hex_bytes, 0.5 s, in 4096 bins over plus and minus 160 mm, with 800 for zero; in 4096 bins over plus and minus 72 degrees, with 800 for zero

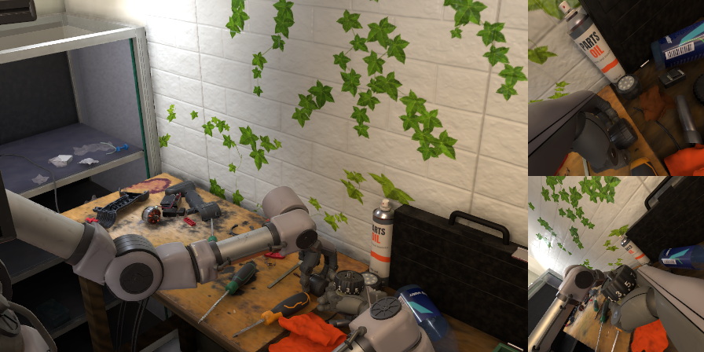R 79 609 799, -84 15 52, 54 15 83, 0, tips 28 64 100, 26 108 122, 5 49 116, -11 54 122, -40 102 103. L 90 737 1011, -10 99 -9, -73 -14 -67, 40, tips 15 -18 124, 23 -75 125, 5 -72 126, -11 -40 66, -27 -38 60. Base. Camera 1462, -1 43 90, 100 3 0

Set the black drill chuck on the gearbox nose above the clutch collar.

800800800800800800FFF800800800800800800800800800800800800800800800800800800800800800C7182664D7697F18E27C78008BD7AF7FF7FF7C17FF8037D0800800800
